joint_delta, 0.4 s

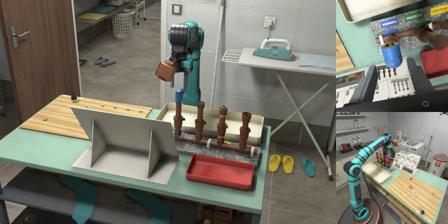R joints -37 8 69 0 102 10, 583 397 1159, 0 0 -100, -46 89 0, 49. Base. Camera 1664 1472 1811, -61 -65 -46, -73 68 2

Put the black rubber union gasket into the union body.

R557506481500513631500 B500500500
